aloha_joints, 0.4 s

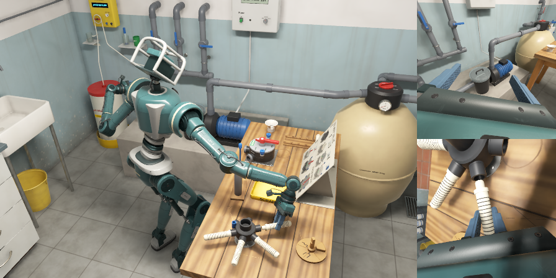R joints -14 72 26 37 -137 96 156, 83 -799 835, -50 -5 -86, 47 82 -32, 24. L joints -45 17 84 119 117 -67 109, 213 536 1024, 97 -11 -20, -16 -94 -28, 110. Torso joints 374. Base. Camera -839 -1493 2058, 52 65 -55, 76 -65 -4
[-0.781, 0.300, 1.465, 2.085, 2.034, -1.163, 1.906, 1.00, -0.246, 1.254, 0.460, 0.646, -2.387, 1.683, 2.717, 0.22, 0.374, 0.000, 0.000, 0.000]

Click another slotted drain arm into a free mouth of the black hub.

[-0.781, 0.300, 1.465, 2.085, 2.034, -1.163, 1.906, 1.00, -0.527, 1.187, 0.734, 0.814, -2.388, 1.728, 2.754, 0.00, 0.374, 0.000, 0.000, 0.000]
